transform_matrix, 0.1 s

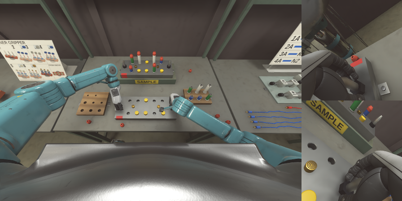R 394 -135 60, 0 -1 -100, 99 -12 0, 30, tips 15 24 124, 24 69 125, 6 69 125. L 397 200 60, 1 1 -100, 94 33 1, 30, tips 14 -23 124, 24 -69 125, 6 -68 125. Base. Head 0 60. Camera 97 0 636, 50 0 -87, 0 -100 0
right matrix: 0.125 0.992 0.001 0.394 0.992 -0.125 -0.011 -0.135 -0.011 0.002 -1.000 0.060; gripper: 0.030; thumb: 0.015 0.024 0.124; index: 0.024 0.069 0.125; middle: 0.006 0.069 0.125
left matrix: -0.332 0.943 0.007 0.397 0.943 0.332 0.006 0.200 0.003 0.009 -1.000 0.060; gripper: 0.030; thumb: 0.014 -0.023 0.124; index: 0.024 -0.069 0.125; middle: 0.006 -0.068 0.125
base: 0.000 0.000 0.000
head: -0.001 1.046

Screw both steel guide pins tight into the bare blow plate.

right matrix: -0.355 0.935 -0.001 0.394 0.935 0.355 -0.002 -0.135 -0.002 -0.001 -1.000 0.060; gripper: 0.035; thumb: 0.015 0.022 0.124; index: 0.024 0.071 0.125; middle: 0.006 0.073 0.125
left matrix: -0.748 0.664 0.006 0.396 0.664 0.748 0.000 0.199 -0.005 0.004 -1.000 0.060; gripper: 0.035; thumb: 0.015 -0.021 0.124; index: 0.024 -0.072 0.125; middle: 0.006 -0.071 0.125
